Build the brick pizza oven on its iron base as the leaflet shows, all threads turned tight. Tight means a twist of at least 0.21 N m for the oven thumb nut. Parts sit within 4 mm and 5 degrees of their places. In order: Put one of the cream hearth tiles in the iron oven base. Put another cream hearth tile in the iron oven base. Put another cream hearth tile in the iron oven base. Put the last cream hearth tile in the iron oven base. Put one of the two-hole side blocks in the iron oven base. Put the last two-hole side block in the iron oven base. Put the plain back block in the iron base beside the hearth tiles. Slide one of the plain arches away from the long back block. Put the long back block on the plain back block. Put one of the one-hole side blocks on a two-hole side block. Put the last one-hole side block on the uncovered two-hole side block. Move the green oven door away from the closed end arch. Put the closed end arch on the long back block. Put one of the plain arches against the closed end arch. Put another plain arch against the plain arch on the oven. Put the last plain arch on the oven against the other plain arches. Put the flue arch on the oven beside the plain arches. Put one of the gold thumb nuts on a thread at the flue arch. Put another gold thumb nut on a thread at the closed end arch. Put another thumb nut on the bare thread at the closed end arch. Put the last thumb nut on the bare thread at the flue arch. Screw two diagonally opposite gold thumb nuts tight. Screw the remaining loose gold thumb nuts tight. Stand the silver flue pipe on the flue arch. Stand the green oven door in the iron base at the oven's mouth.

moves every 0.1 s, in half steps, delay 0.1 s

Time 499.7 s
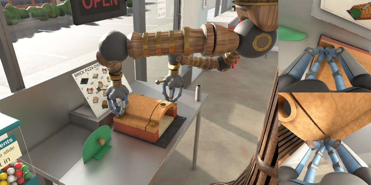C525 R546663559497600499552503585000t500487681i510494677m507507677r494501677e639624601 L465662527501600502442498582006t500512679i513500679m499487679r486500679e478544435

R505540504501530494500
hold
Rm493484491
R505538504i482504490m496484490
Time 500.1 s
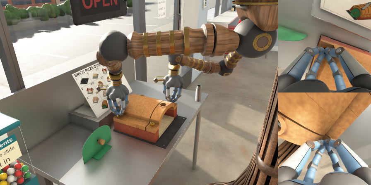C525 R546663559497600499561503579000t500487681i510494677m507507677r494500677e639626598 L465662527501600502443498582006t500512679i513500679m499487679r486500679e478544435

R507528505t500514492i486504493m496488493r510500494
R507514505t500507495i495504498m496497498r501500499
R505500504t500502498i501504501m496504502r495500502
R505490504501498498500t500501498i502504501m496504501r495499502
R506488502501462498500t500502498i501504501m496502501e489468535 Li499501500m501501500
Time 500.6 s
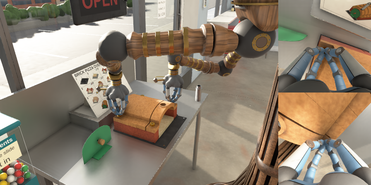C525 R546663560499600499562502579006t500486681i512496679m505511679r491501678e639626598 L464662528501600502443499582006t500512679i513499679m499487679r486500679e478543435

R505492498503420499500i500503500m496500500e484440563 Li499501499
R503498497502400501500e482430568 Lr501500500
R501500498500396500500r499500500
R500498500500394500500e479430559 Li499500500
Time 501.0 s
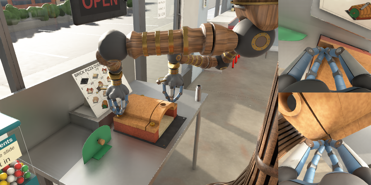C525 R547661560499600500516500599008t500486680i513499679m501513680r488500679e636615609 L465662528501600502443499582006t500512679i513500679m500487679r486500679e478543435

R501498498499394502500
R503500499497396501500e479430548
R503500499500396500500
R502498501500396500500
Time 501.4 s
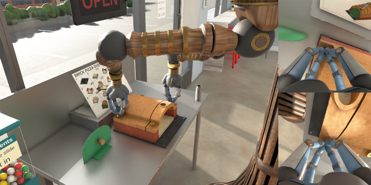C525 R547661560499600499439500579007t500486679i513499679m500513680r487500679e632600621 L465662528501600502443499582006t500513679i513500680m500487679r486500680e478543434

R501500498500400500500e476436531
R501510498500436500500
R501518498500478500500t500503499i497501499m500496499r502500500
R503520499t500506499i494501499m500493499r505500500
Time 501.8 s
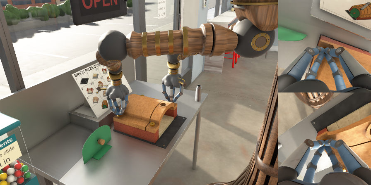C525 R547662560499600500403499523007t500486679i513499679m500513680r487500679e627587627 L465662528501600502443499582006t500513679i513500680m500487679r486500680e478543434

R504522500i495501500
R504528500t500502499i494501500r506500500
R504536500t500505497i495501497m500494497r505500497
R504542500t500511494i487501492m500486492r513500492
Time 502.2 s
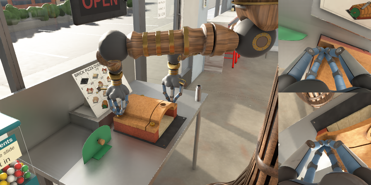C525 R546662560498600500402498522005t500487681i511499681m500511681r489500680e627588627 L465662527501600502443498582006t500513679i513500680m500487679r486500680e478543435

R504548500t500516492i480501488m500480488r520500488
R505548498t500517491m500480488
Rt500518490i480502488m500479488r520501488
hold
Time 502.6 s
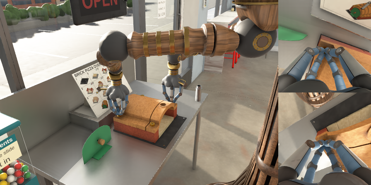C525 R546663560498600500402498522004t500487681i510498679m501510679r489499679e627588627 L465662527501600502442498582006t500513679i513500680m500487679r486500680e478544435

hold
R505546498496548498500e518548477
R505546498496586498500e530574465
R506546496497564497500e520560469
